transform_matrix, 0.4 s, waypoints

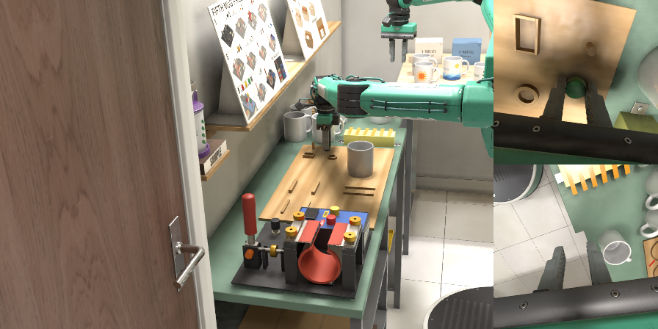R 454 -330 285, 0 -1 -100, 100 -8 0, 28. L 651 -114 32, 0 0 -100, 9 -100 0, 24. Base. Camera 69 1851 849, 38 -84 -39, -92 -38 -7
right matrix: 0.084 0.996 0.002 0.454 0.996 -0.084 -0.005 -0.330 -0.005 0.002 -1.000 0.285; gripper: 0.028
left matrix: 0.996 0.090 -0.002 0.651 0.090 -0.996 0.001 -0.114 -0.002 -0.001 -1.000 0.032; gripper: 0.024
base: 0.000 0.000 0.000

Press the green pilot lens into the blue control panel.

right matrix: 0.084 0.996 0.002 0.454 0.996 -0.084 -0.007 -0.330 -0.007 0.002 -1.000 0.285
left matrix: 0.996 0.090 -0.002 0.650 0.090 -0.996 0.001 -0.114 -0.002 -0.001 -1.000 0.048; gripper: 0.000
